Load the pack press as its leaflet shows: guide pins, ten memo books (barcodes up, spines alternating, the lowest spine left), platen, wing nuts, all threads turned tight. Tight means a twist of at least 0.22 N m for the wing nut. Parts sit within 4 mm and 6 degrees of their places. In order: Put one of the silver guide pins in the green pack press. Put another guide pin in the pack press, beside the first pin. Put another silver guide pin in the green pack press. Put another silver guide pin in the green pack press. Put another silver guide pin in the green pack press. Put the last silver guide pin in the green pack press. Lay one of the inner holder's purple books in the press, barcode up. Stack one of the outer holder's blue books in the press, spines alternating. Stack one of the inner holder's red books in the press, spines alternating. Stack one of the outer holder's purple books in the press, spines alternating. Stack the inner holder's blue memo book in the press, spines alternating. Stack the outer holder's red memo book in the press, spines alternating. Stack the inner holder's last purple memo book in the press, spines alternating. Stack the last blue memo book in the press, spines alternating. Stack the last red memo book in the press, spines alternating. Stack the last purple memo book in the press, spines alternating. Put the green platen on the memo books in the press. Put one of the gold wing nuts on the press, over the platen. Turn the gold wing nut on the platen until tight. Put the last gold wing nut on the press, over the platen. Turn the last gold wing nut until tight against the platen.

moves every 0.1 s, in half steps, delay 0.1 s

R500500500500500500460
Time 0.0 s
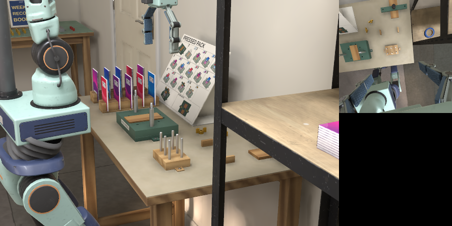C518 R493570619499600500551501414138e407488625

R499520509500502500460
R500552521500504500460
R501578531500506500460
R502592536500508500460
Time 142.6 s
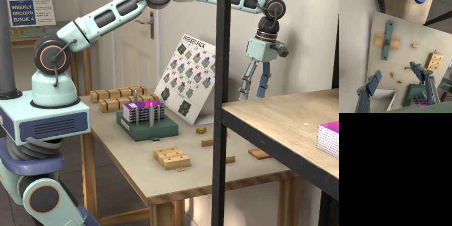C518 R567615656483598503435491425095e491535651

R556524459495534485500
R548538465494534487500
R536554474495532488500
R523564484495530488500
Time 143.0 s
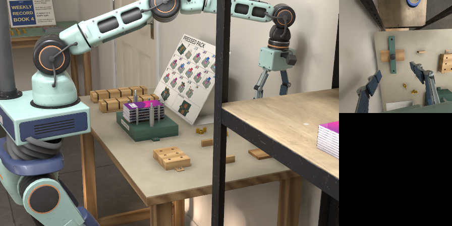C518 R579622648492600502417495444095e496544647

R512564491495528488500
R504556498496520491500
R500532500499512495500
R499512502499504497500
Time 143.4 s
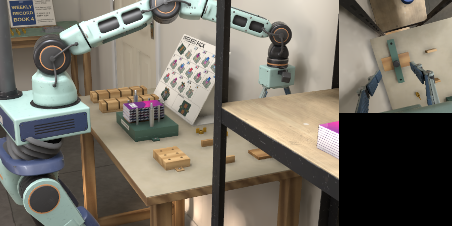C518 R581635646499600500408499460095e497545649

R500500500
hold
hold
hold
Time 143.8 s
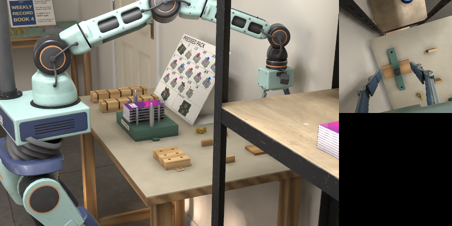C518 R581635646500600500408500461095e496545650

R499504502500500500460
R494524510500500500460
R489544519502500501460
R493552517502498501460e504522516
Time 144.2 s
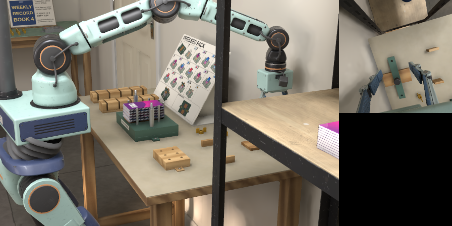C518 R580640648499600500408500461076e496546651

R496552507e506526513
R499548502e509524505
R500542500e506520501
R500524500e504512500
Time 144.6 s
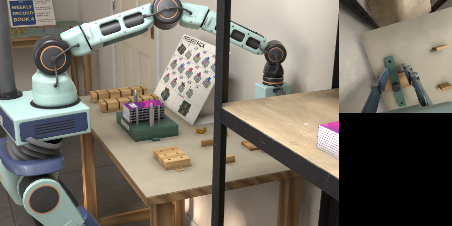C518 R580650649499600501408499460048e497550653

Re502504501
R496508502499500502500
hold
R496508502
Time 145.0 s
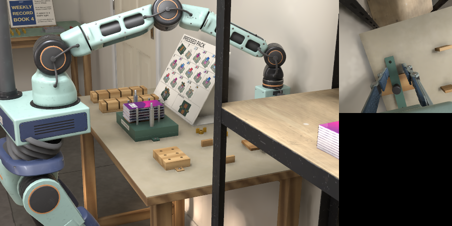C518 R580651649500600501408500461048e498551653

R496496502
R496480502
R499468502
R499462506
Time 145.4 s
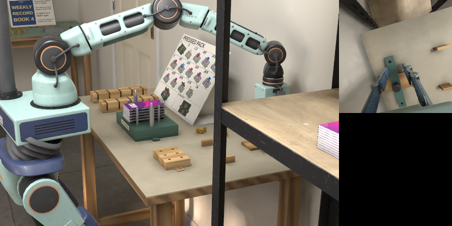C518 R580648649499600500408500461048e497550653

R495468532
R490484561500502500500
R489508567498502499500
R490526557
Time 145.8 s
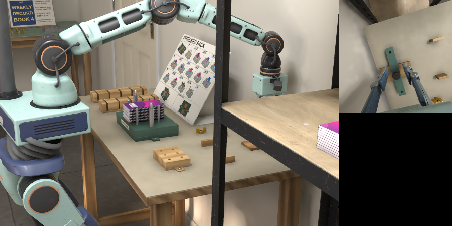C518 R578643658500600500408500461048e495547656

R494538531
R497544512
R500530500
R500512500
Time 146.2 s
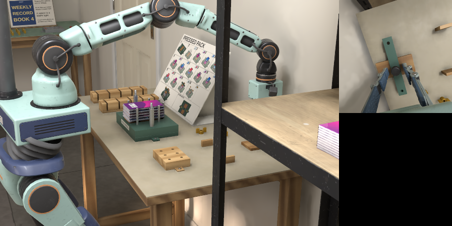C518 R577652664500600499408499462048e495551661

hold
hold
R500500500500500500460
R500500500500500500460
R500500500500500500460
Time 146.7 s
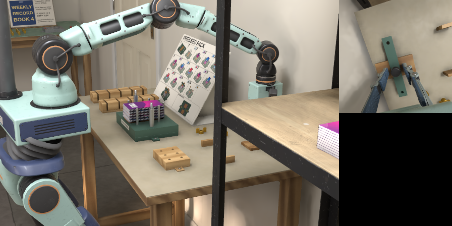C518 R577652664500600500408500461048e495551661

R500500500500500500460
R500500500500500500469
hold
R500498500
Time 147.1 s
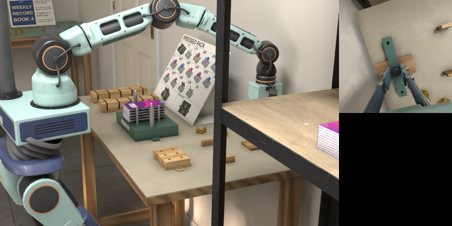C518 R577652664500600500408500461029e495551661

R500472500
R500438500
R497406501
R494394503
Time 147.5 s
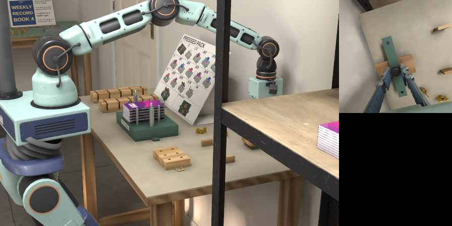C518 R577646664500600500408500461029e494547661

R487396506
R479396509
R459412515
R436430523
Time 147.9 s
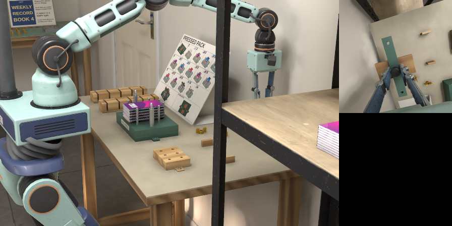C518 R574623665500600500408500461029e488535661

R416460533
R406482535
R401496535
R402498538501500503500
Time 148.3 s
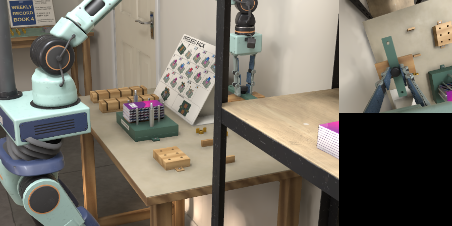C518 R554614673501600500408500461029e469514666

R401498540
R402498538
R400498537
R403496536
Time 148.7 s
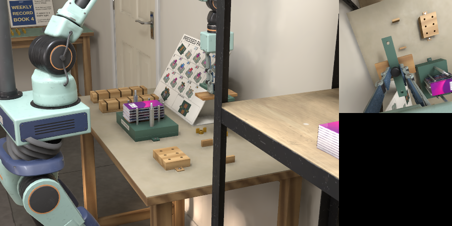C518 R535614680500600500408500461029e457506666

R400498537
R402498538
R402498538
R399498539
